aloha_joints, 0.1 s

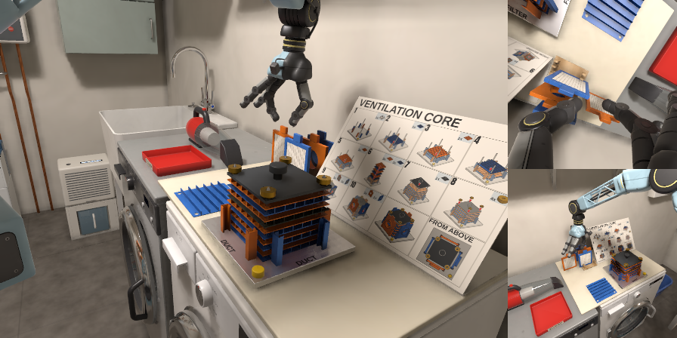R joints 9 44 15 74 -6 63 -90, 862 23 207, 0 8 -100, -9 99 8, 34, tips 0 -30 175, 30 124 157, 0 27 178, -30 118 163. Torso joints 529. Base. Camera 92 -519 402, 71 60 -36, 65 -76 3
[0.153, 0.768, 0.263, 1.289, -0.110, 1.105, -1.570, 0.22, 0.000, -0.030, 0.175, 0.030, 0.124, 0.157, 0.000, 0.027, 0.178, -0.030, 0.118, 0.163, 0.529, 0.000, 0.000, 0.000]

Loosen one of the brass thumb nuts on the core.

[0.127, 0.681, 0.169, 1.425, -0.039, 1.013, -1.216, 0.22, 0.000, -0.030, 0.175, 0.030, 0.124, 0.157, 0.000, 0.028, 0.177, -0.030, 0.121, 0.160, 0.529, 0.000, 0.000, 0.000]
